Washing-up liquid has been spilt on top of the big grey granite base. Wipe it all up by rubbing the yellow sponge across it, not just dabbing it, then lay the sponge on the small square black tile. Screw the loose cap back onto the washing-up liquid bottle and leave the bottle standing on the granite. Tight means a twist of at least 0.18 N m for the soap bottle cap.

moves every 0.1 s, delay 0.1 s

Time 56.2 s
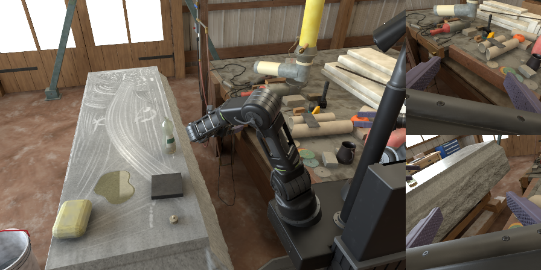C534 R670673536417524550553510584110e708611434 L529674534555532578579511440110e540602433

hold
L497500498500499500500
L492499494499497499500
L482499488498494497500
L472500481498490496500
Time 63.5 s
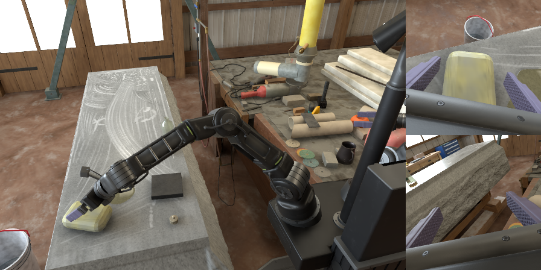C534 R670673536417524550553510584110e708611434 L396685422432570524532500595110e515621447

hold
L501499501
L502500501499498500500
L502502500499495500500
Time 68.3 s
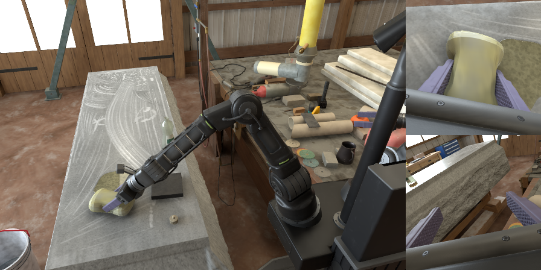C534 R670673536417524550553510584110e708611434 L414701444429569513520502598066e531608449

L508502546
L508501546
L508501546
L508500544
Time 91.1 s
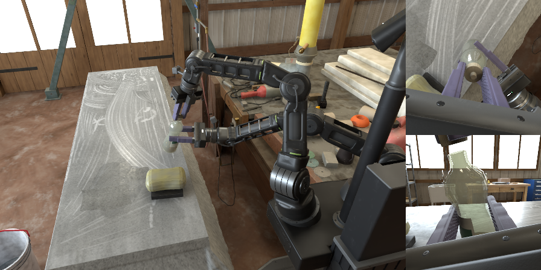C534 R462675514401489493496478597047e602648491 L474654510470593520581513557028e573602468

L501503500
L501504500
L501503500
L500503500
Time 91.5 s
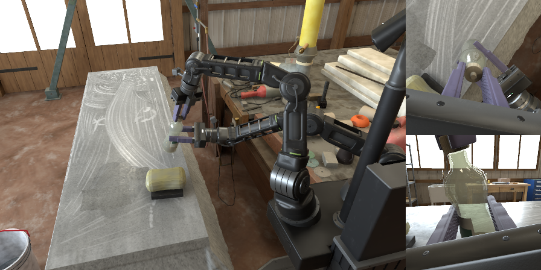C534 R462675514401489493496478597047e602648491 L473656510470593520581513557028e573602468

L500503500
L500503500
L500503500
L500503500
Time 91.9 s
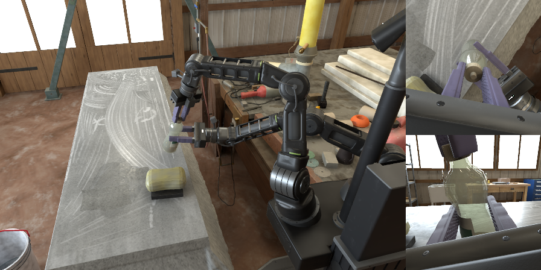C534 R462675514401489493496478597047e602648491 L473658511470593520581513557028e573602469

L500503500
L500503500500500500500
L500503500
hold
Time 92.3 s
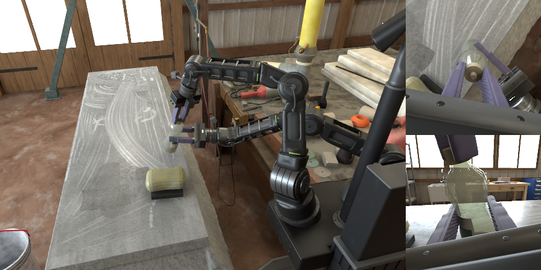C534 R462676514401490493496478597047e602649491 L472659511471594520581513557028e572602469

R502498499500500500500 L502498499
hold
hold
R501499499
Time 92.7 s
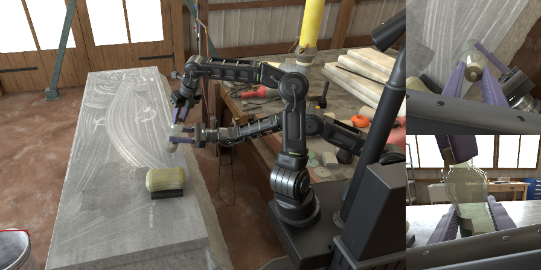C534 R462676514401490493496478597047e602649491 L473659511471594520581513557028e572602469

L501499499
hold
L501499499500503501505
L501499500496513503500
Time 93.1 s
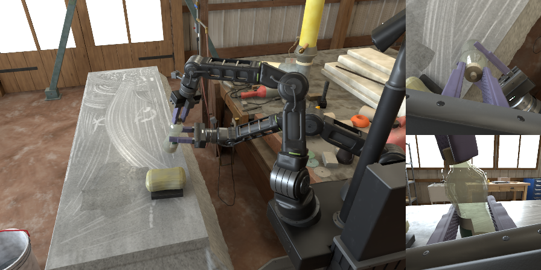C534 R462676514401490493496478597047e602649491 L472659511471594520582514555028e572602469

L501499500492525506500
L501499500490535508500
L501499499489539509500
L501499499488540509500
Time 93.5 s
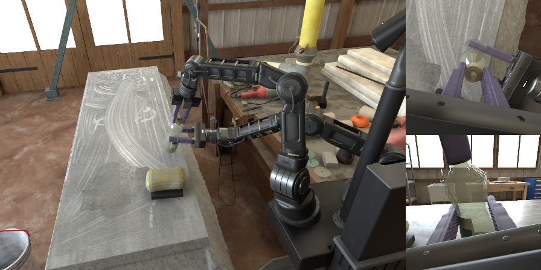C534 R462676514401490494496478597047e602649491 L472659511471594520596528507028e570600463

L501499500488541509500
L501499500488542510500e488494478
L501499499488541510500
L501499499488540509500
